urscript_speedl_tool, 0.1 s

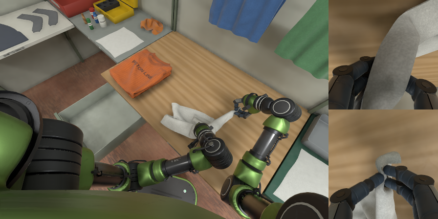R 372 648 366, -8 97 25, 55 25 -80, 0, tips 0 -7 142, 12 8 145, -12 9 145. L 194 650 250, 32 87 38, -60 -13 79, 0, tips 0 7 142, 12 -8 145, -12 -7 144. Base. Head 15 60. Camera 1557, 0 87 50, 100 0 0

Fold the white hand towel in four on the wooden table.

speedl(in_tool([0.001, 0.007, 0.003, -0.02, -0.02, -0.02]), a=5) # right
rq_move(255) # right
set_thumb([0.000, 0.000, 0.000]) # right
set_index([0.000, 0.000, 0.000]) # right
set_middle([0.000, 0.000, 0.000]) # right
speedl(in_tool([0.003, -0.010, 0.003, 0.01, 0.03, -0.01]), a=5) # left
rq_move(255) # left
set_thumb([0.000, 0.000, 0.000]) # left
set_index([0.000, 0.000, 0.000]) # left
set_middle([0.000, 0.000, 0.000]) # left
set_base([0.000, 0.000, 0.00])
set_head([0.00, 0.00])
